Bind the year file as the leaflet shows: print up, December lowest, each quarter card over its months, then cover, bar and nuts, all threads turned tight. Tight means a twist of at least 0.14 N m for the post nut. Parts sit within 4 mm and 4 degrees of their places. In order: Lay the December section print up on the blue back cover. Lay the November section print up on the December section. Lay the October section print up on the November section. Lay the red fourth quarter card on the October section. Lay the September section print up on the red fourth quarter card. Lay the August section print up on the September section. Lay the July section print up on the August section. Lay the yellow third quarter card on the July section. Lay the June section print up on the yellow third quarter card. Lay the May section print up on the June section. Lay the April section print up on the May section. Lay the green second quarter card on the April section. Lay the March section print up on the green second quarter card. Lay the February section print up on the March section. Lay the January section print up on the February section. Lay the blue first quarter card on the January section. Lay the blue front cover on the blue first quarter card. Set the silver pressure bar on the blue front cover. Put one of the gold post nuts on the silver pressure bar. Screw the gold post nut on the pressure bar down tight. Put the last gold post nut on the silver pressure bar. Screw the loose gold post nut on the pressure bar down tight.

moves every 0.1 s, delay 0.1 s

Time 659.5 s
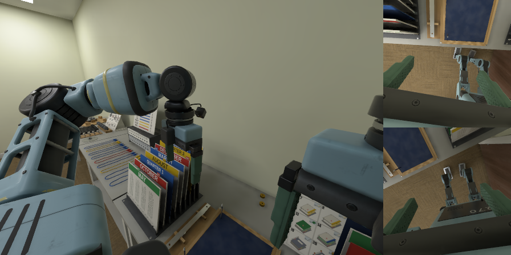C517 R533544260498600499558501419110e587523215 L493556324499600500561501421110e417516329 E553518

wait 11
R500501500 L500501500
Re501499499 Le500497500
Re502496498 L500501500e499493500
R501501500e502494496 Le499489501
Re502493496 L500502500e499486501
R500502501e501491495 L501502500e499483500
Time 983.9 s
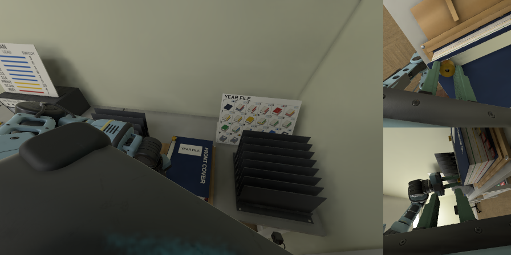C545 R528632272432502573503600500029e568620155 L464646310499600499588501548025e394564317 E530545

L501500501502559499500
L501500501502559499500
L501500501502559499500
L502500501501559499500e503494503
L502500501501559499500
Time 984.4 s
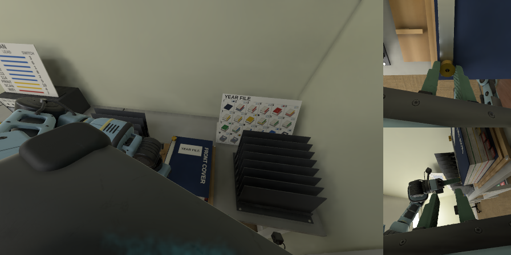C545 R528632272432502573503600500029e568620155 L464646310500600500582500443025e395561318 E530545

L502500501501560499500
L502500501502560499500
L502500500502559499500e504494505
L502500500501559499500
L502500500501559499500
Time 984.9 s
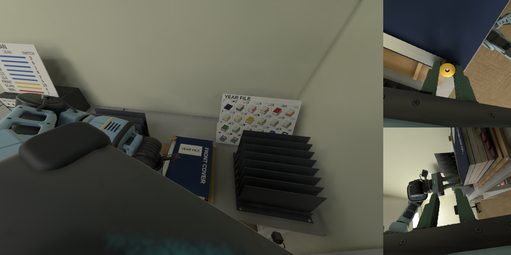C545 R528632272432502573502600500029e568620155 L464646310500600500485500401025e396559320 E530545

L502500499502559499500
L502500499502560499500
L502500499501560499500e505493504
L501500498501559499500
L501500498501559499500
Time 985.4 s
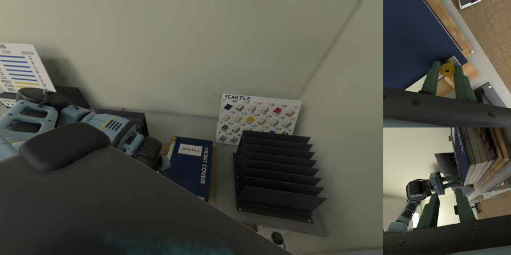C545 R528632272432502573503600500029e568620155 L464647311499600500405499470025e398556322 E530545

L501500498501560499500
L500500498501559500500e505492505
L500500498501559500500
L499500498500559500500
L499500498500560500500
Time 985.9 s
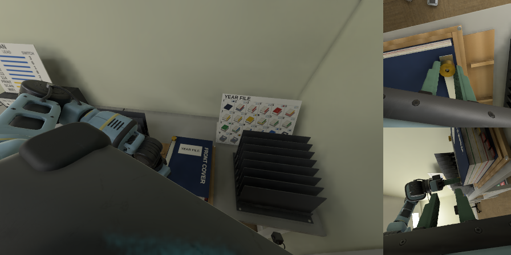C545 R528632272432502573502600500029e568620155 L464646310500600501430500572025e400552324 E530545

L499500499501556500500
L498500499501534500500
L498500499500512501500
L498500499500502501500
hold
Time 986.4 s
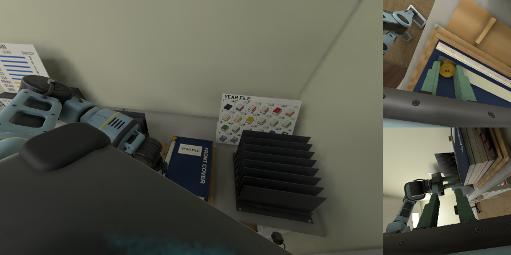C545 R528632272432502573502600500029e568620155 L465646310500600500488500599025e401551324 E530545

hold
L500500500500500500500
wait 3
L500500500500500500510
L500500500500500500508
L500500500500498500500
